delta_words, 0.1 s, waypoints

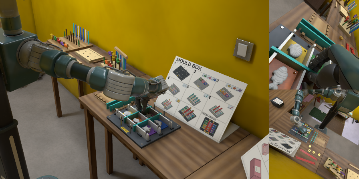R 51 785 1149, 1 100 3, -59 -2 80, 1, tips 15 38 124, 24 54 126, 7 55 125, -10 43 56, -22 42 51. Base. Camera 833, 1 50 87, 100 -2 0

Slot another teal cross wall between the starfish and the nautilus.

R down 1 near 1 close 1t501504499i499497500m500498499r501499500l501499501 B500500500
